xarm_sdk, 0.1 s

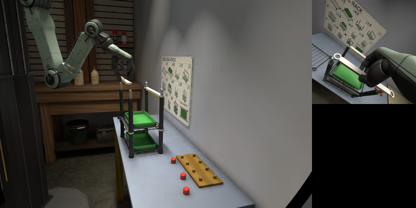R 519 -23 372, 4 1 -100, 91 42 4, 13, tips 20 40 148, 31 72 149, 8 72 149, -13 51 67. Base. Camera 785 -1017 476, -9 97 -23, 99 10 2
arm.set_servo_cartesian([519.0, -23.2, 371.6, 178.0, 0.5, 114.6])
arm.set_gripper_position(95)
arm.move_thumb(19.7, 40.2, 148.0)
arm.move_index(31.0, 72.0, 149.5)
arm.move_middle(7.7, 72.1, 149.0)
arm.move_ring(-13.5, 51.4, 67.1)
base.move(0.0, 0.0, 0.0)

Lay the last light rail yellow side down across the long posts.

arm.set_servo_cartesian([521.7, -9.6, 369.0, 177.9, 0.2, 114.3])
arm.set_gripper_position(0)
arm.move_thumb(22.7, 65.6, 137.9)
arm.move_index(28.8, 59.0, 144.6)
arm.move_middle(7.0, 58.6, 142.5)
arm.move_ring(-13.5, 51.4, 67.0)
base.move(0.1, 0.0, 0.0)
